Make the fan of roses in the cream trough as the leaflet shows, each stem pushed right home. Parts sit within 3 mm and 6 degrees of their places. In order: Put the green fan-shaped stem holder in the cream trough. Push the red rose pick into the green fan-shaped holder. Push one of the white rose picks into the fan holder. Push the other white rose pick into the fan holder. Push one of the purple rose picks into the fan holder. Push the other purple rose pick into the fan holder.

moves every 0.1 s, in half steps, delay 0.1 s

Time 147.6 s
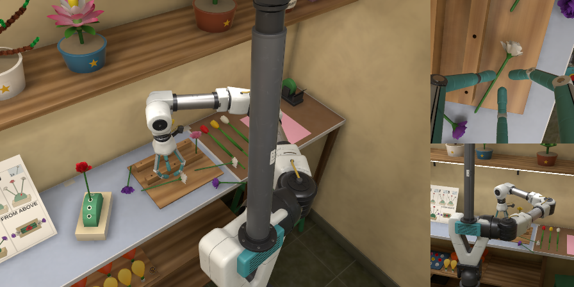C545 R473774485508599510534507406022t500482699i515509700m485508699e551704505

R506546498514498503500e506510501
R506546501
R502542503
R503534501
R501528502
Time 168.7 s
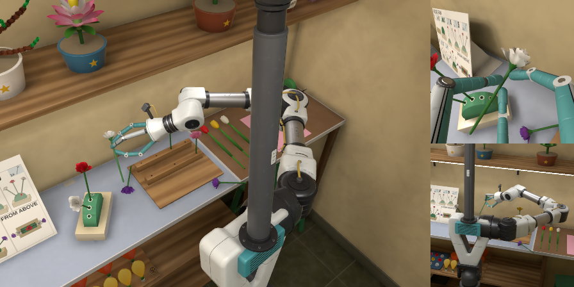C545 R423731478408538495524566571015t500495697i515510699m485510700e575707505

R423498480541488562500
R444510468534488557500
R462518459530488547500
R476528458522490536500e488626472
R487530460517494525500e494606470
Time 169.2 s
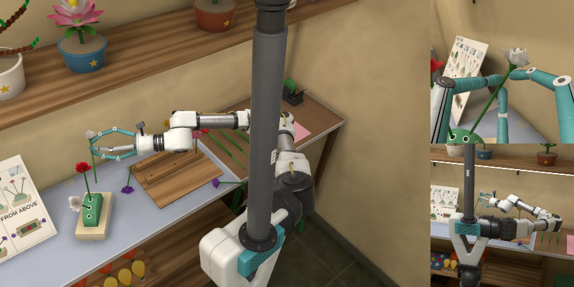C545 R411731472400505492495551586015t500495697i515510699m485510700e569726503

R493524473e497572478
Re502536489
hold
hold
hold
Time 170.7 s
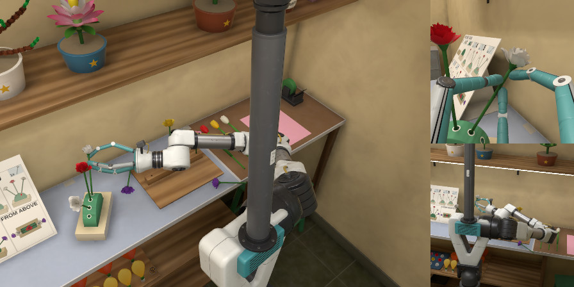C545 R409740465401498489489546588015t500495697i515510699m485510700e567746497

hold
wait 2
R499502496
R500506493
R500508493
R500510490
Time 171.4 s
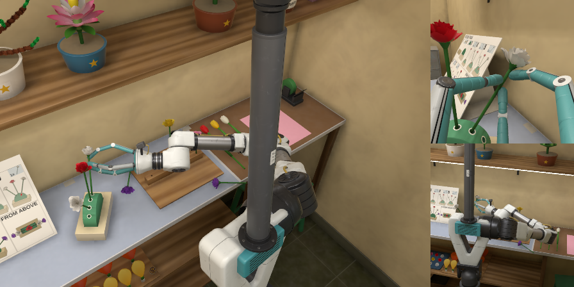C545 R409740465401498489489546588015t500495697i515510699m485510700e567748496

R500510490
R500510490
R500510490
R500512490e503518491
R500512490
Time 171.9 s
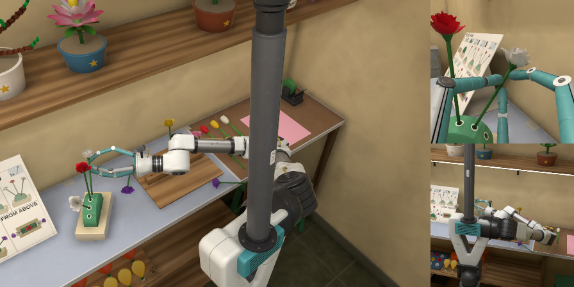C545 R409743464401498489489546588015t500495697i515510699m485510700e567750495

R500510490
R500510490
R500510490
R500510490
R500506493
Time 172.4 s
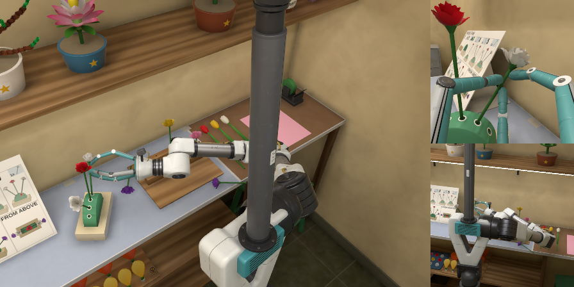C545 R410746462401498489489546588015t500495697i515510699m485510700e568754493

hold
hold
hold
hold
hold
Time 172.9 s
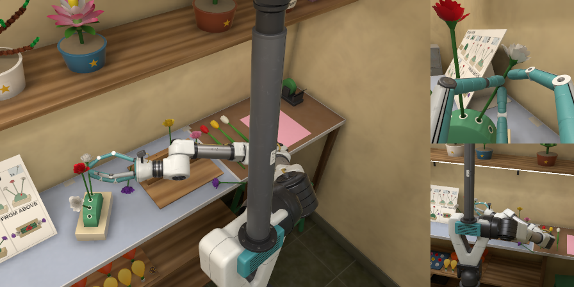C545 R410747462401498489489546588011t500497696i515507699m486508699e568755493

hold
hold
hold
hold
hold
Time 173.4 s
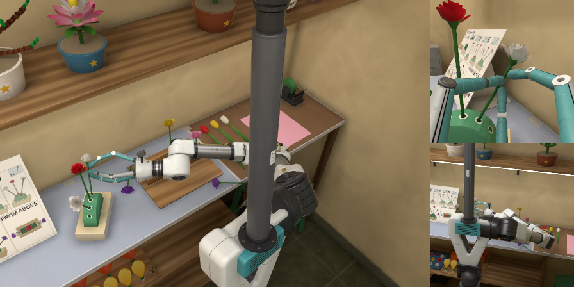C545 R410747462401498489489546588011t500497696i515507699m486508699e568755493

hold
hold
Rt500484503i501502500m499501500
Rt500479503i505504500m494504500
Rt500477502i510507500m489507500
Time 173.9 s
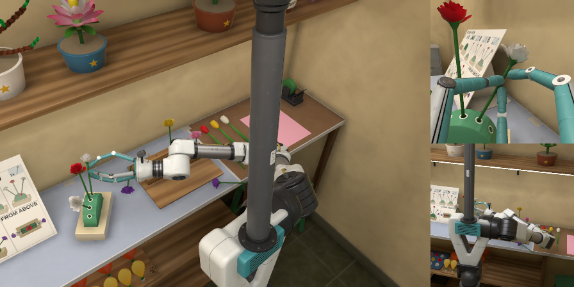C545 R410747462401498489489546588015t500493697i515508699m485508699e568755493

Ri509506500m490506500
Rt500494500
hold
hold
R501498497
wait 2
R510498498
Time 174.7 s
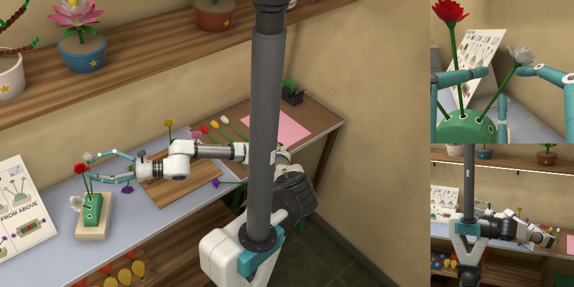C545 R410747462401498489489546588048t500470699i526515699m474515699e568755493

R531500503
R557500509500500493500
R580500517499498471500
R594502527497498451500e579342555
R600502535498498433500e570328549
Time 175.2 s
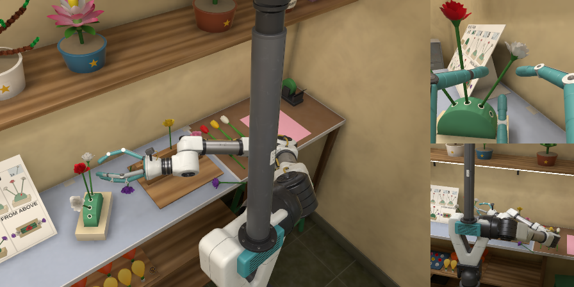C545 R421748465401510489495547588048t500470699i526515699m474515699e578742498

R600504535496500425500e557348533
R598500532496500420500
R597500528493502420500
R601500527489504420500
R604500527487510421500
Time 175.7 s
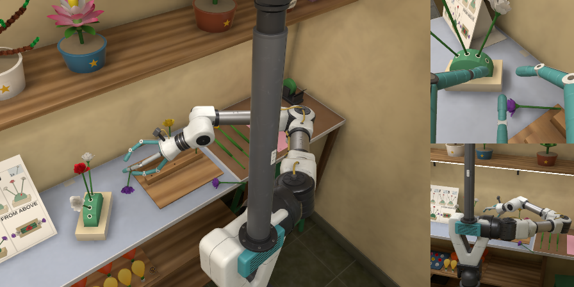C545 R443753473421560489523546586048t500470699i526515699m474515699e586717503

R611500530482516422500
R614502531482522425500
R615506532482528425500e486454505
R616512534483532427500e485456503
R613518533486536427500e481466504
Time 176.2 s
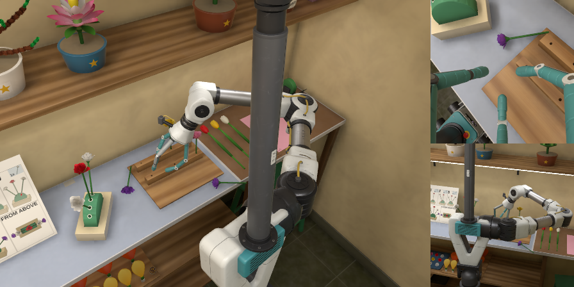C545 R467756479456589488554537576048t500470699i526515699m474515699e585708504

R612524532489538428500e478468503
R608528530493538430500e478472503
R605532529497538432500
R598534525499536435500
R590536521502532440500
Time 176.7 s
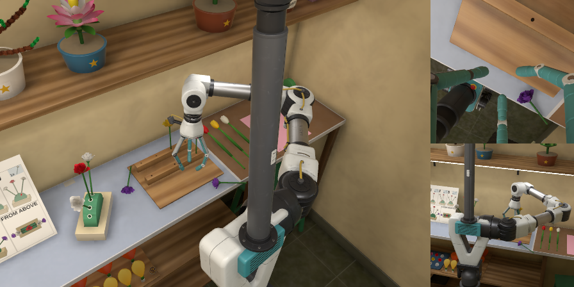C545 R493762486500599487583507555048t500470699i526515699m474515699e581701504

R577538517505528448500
R564540512506522457500
R549540505506516467500e484494501
R533534502506512477500e488486501
R519520499
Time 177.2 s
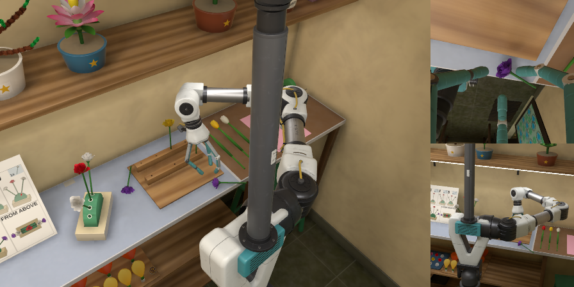C545 R510771490532594487589475538048t500470699i526515699m474515699e576700505

R508508497503502493500
hold
hold
hold
R504506485517504503500
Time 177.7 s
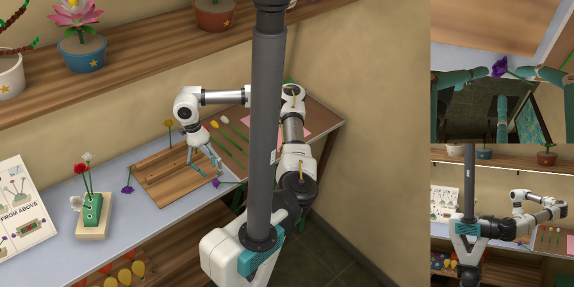C545 R511773490535593487589472537048t500470699i526515699m474515699e575700505

R509516474535506505500
R513528466549508507500
R517538469552510508500
R517544479538508505500
R516544491
